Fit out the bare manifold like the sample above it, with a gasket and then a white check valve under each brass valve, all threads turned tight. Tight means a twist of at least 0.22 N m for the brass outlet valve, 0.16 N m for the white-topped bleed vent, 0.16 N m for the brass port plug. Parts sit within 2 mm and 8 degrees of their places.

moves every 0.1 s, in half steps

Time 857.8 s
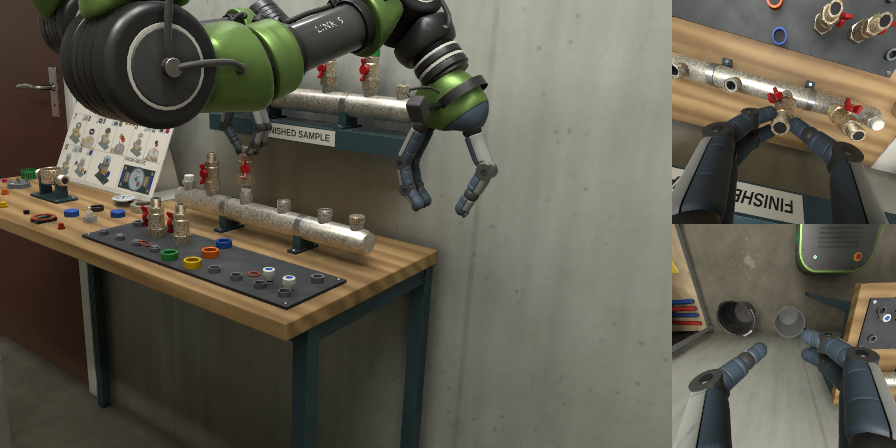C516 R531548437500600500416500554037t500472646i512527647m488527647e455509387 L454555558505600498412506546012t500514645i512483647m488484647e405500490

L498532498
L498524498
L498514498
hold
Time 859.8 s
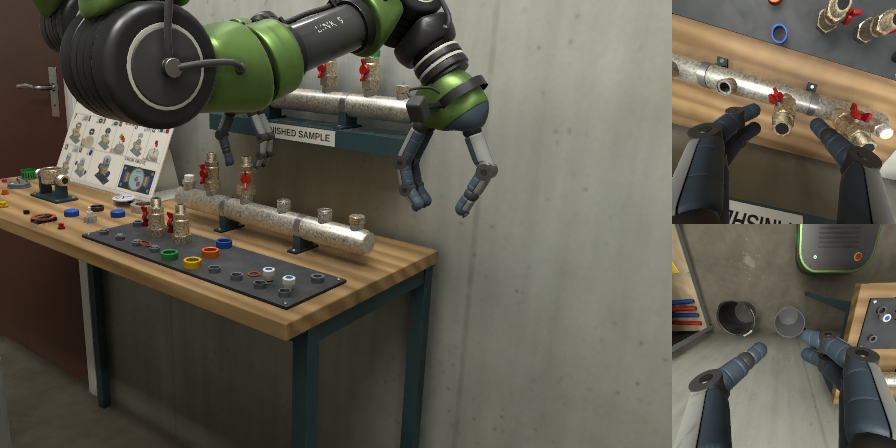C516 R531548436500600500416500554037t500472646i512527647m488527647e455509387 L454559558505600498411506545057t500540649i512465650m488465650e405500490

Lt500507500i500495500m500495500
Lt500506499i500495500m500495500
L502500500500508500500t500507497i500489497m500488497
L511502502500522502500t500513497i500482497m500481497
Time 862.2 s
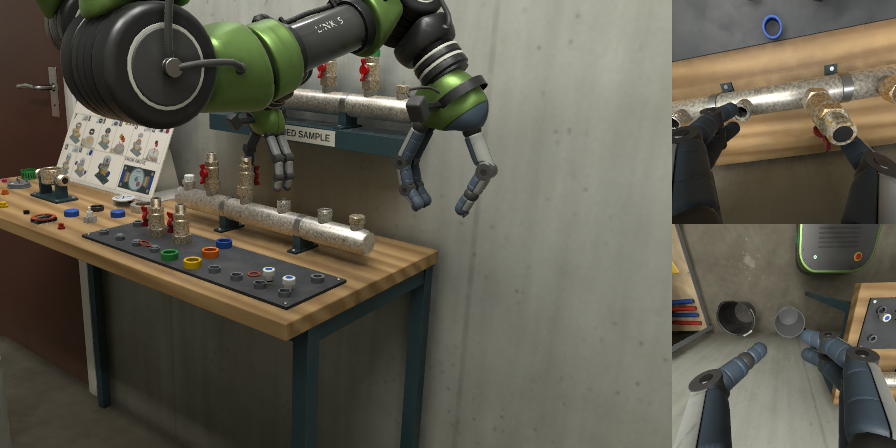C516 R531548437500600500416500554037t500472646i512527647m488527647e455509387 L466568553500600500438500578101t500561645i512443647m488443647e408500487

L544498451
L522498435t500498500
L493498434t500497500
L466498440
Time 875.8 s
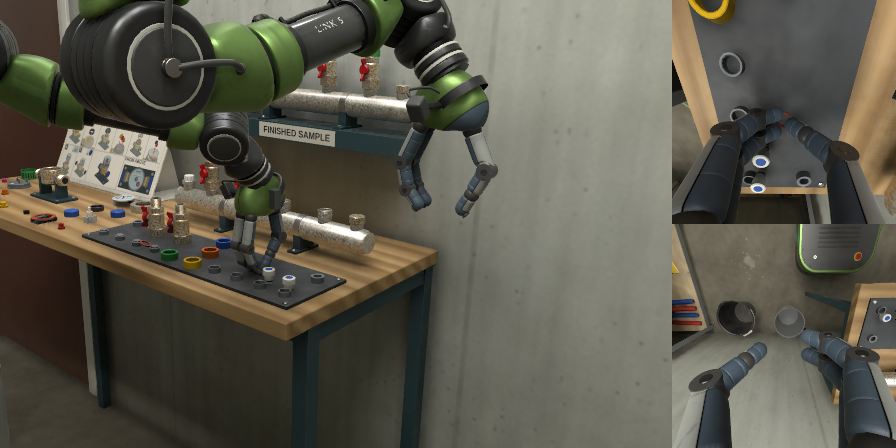C516 R531548436500600500416500554037t500472646i512527647m488527647e456509387 L468593498500600500565500576002t500510645i512491647m488491647e378509462

L500468516500498500500
L503446538500496500500
L507432568500492500500
L511430592500490500500
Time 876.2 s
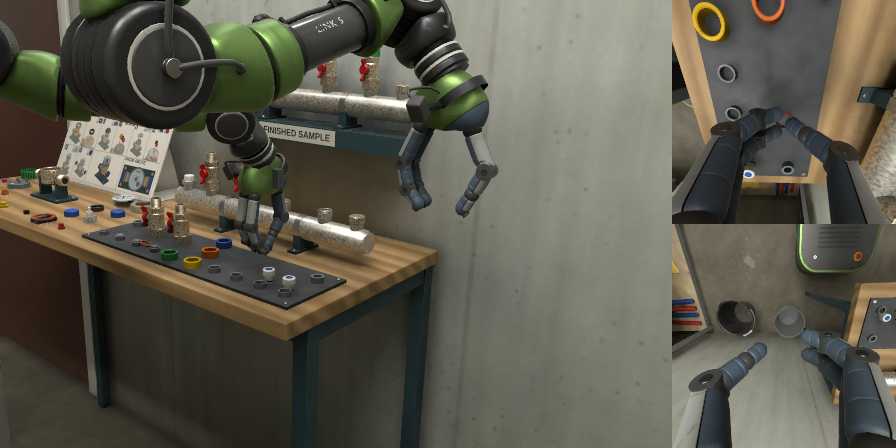C516 R531548436500600500416500554037t500472646i512527647m488527647e456509387 L469584506500600500563500578002t500510645i512491646m488491647e378509463

L513430604500488500500
L512432608500488502500
L513432610502488502500
L512432608502488500500
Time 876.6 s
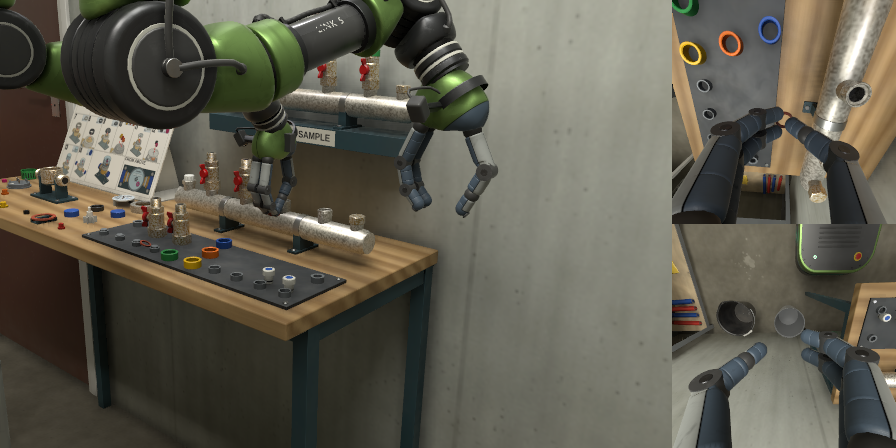C516 R531548437499600500416500554037t500472646i512527647m488527647e456509387 L472572525500600500557500582002t500510645i512491646m488491647e386509467

L512432606502488500500
L509440594500490500500
L507452574
L505468550
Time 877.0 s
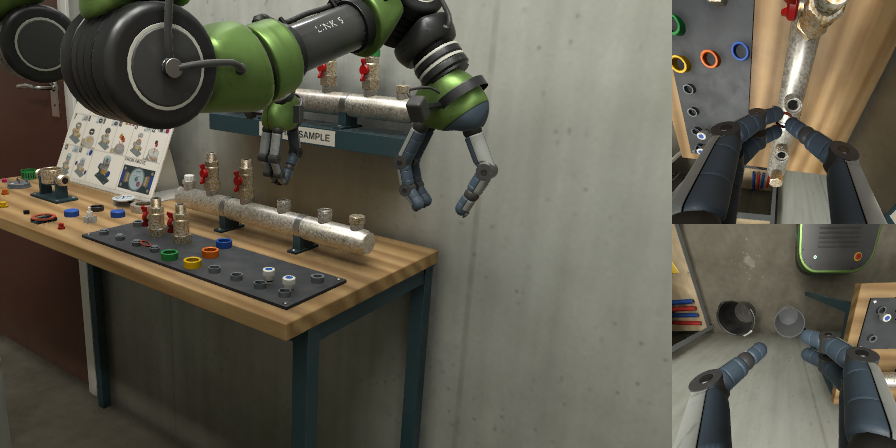C516 R531548437499600500416500554037t500472646i512527647m488527647e456509387 L474563541500600500553500585002t500510645i512491646m488491647e394507474

hold
L500492508502500500500
hold
hold
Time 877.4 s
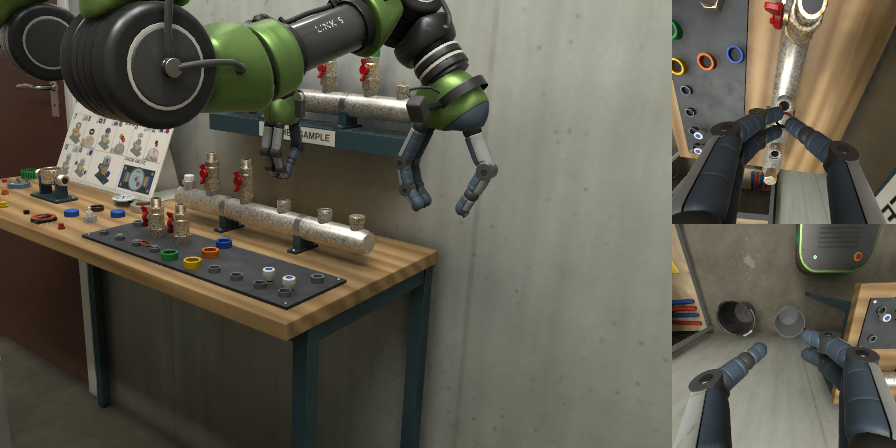C516 R531548436500600500416500554037t500472646i512527647m488527647e455509387 L474561543500600500553500585002t500510645i512491646m488491647e395506476

hold
L498518498
L500534498
L500546498
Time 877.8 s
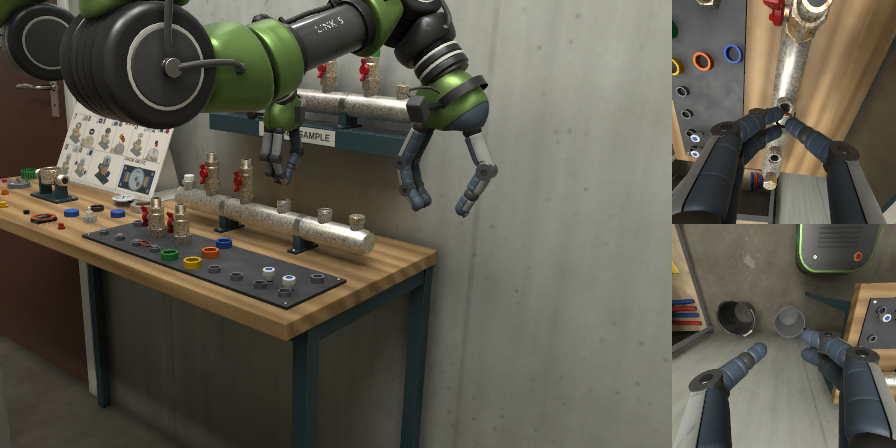C516 R531548436499600500416500554037t500472646i512527647m488527647e456509387 L474565543500600500553500585002t500510645i512491646m488491647e395506476

L500544500
L498540500
L498530500
L498518498
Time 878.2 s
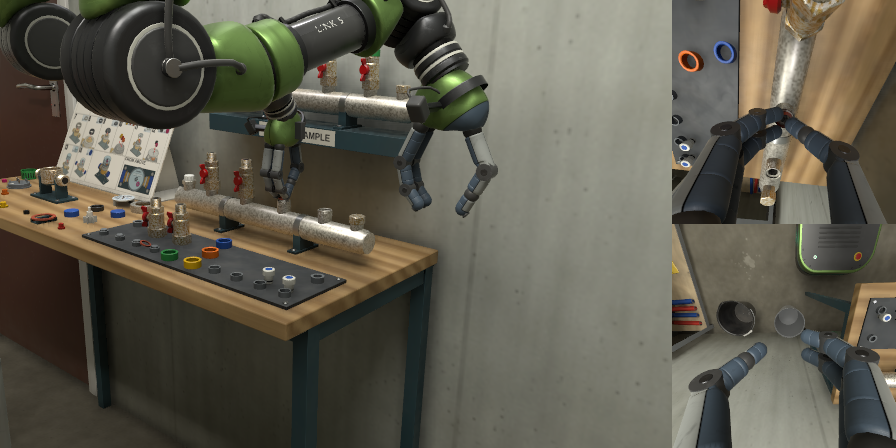C516 R531548436500600500416500554037t500472646i512527647m488527647e456509387 L474572543500600500553500585002t500510645i512491646m488491647e396506476

L498508498
hold
hold
hold
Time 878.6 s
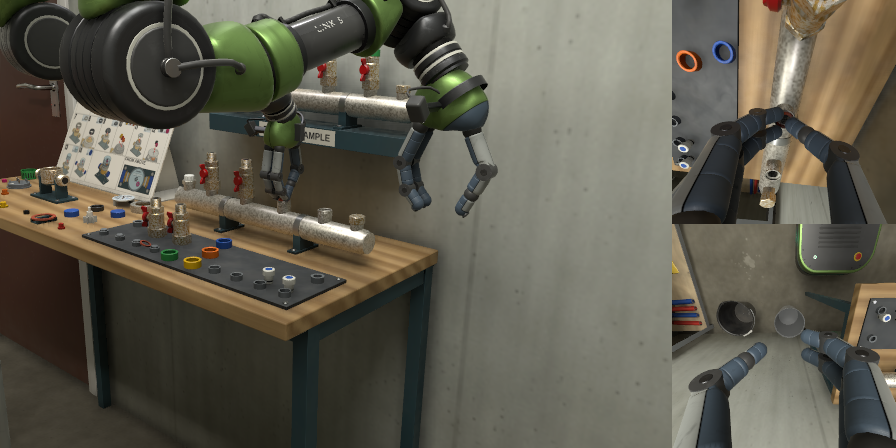C516 R531548436500600500416500554037t500472646i512527647m488527647e455509387 L474572543500600500553499585002t500510645i512491646m488491647e396506476

hold
L498500498
Lt500498499i500501499m500501499
L498498498t500504500i500496500m500496500
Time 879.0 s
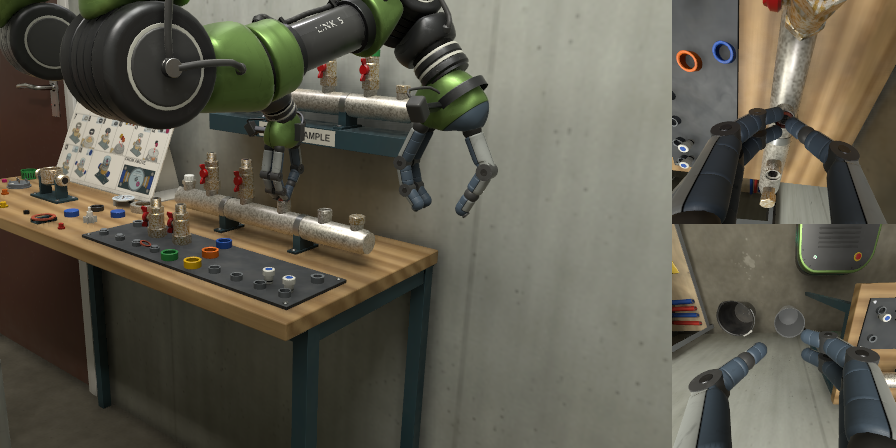C516 R531548436499600500416500554037t500472646i512527647m488527647e456509387 L474572543500600500553500585002t500510645i512491646m488491646e396506476

L499494496t500507500i500493500m500492500
L498482482t500508500
L497472462
L495482425t500502500
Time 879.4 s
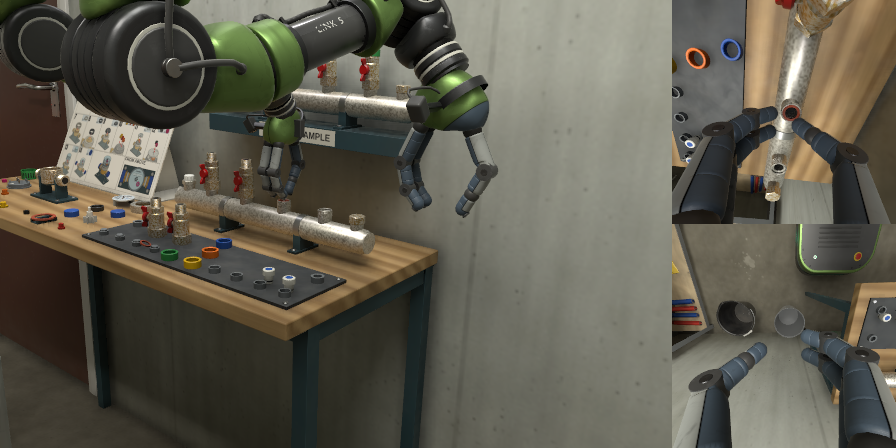C516 R531548437499600500416500554037t500472646i512527647m488527647e456509387 L474569539500600500553499585016t500518645i512484646m488484647e394507475

L496504394i500499500
L495522372
L496528366
L496530366
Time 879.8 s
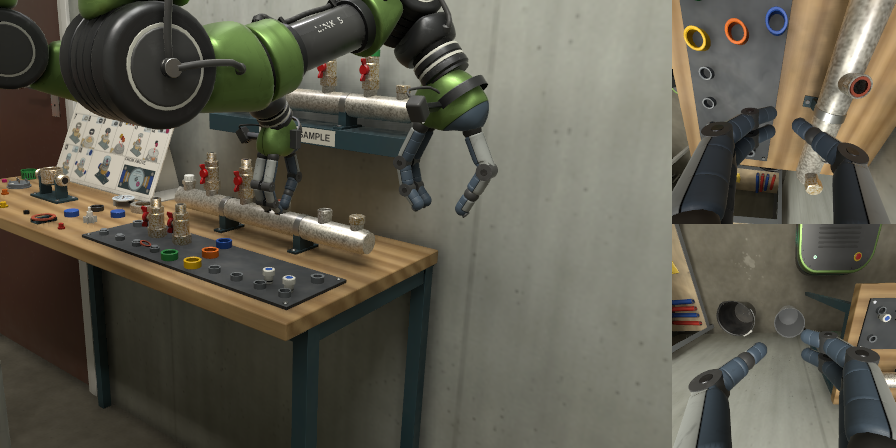C516 R531548436500600500416500554037t500472646i512527647m488527647e455509387 L474573518500600501553499585017t500518645i512484646m488484647e387509467

L496530366498502500500
L496530367
L495528372
L496524392
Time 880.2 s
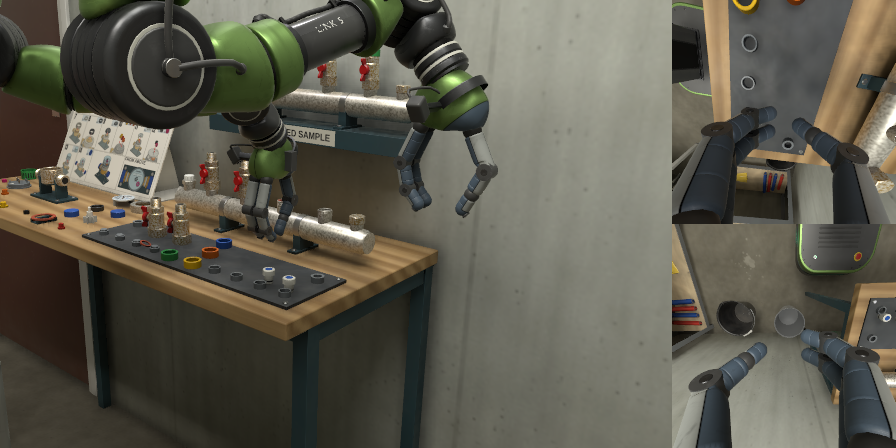C516 R531548436500600500416500554037t500472646i512527647m488527647e456509387 L473578495500600501554500584017t500518645i512484646m488484647e381509463

L495518417
L497510449
hold
hold
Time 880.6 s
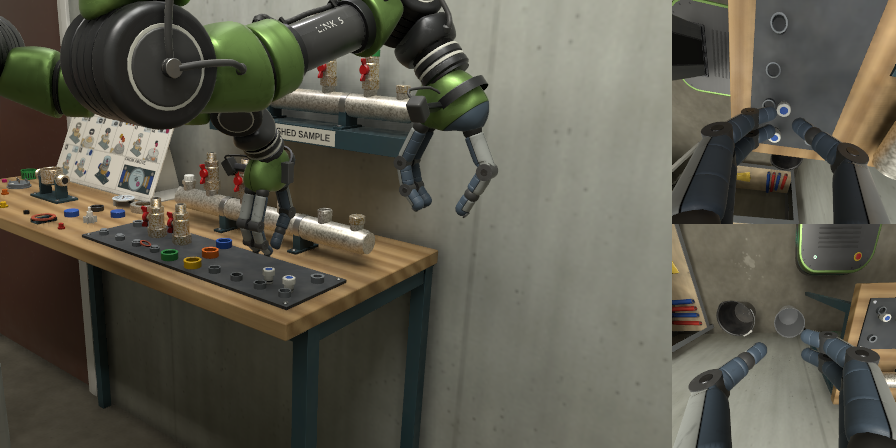C516 R531548436499600500416500554037t500472646i512527647m488527647e456509387 L473580487500600500554500584017t500518645i512484646m488484647e379509462

hold
hold
L498516498
L498532498
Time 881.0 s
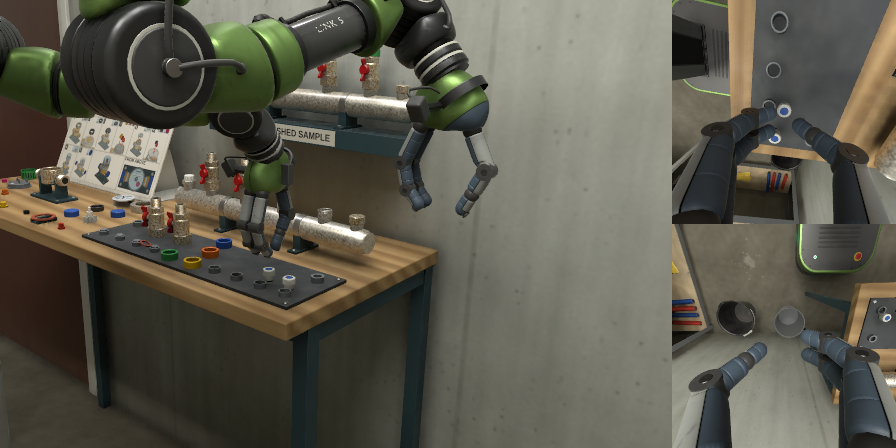C516 R531548436500600500416500554037t500472646i512527647m488527647e456509387 L473581487500600500554500584017t500518645i512484646m488484647e379509462

L498544500
L500540500
L500528500
hold
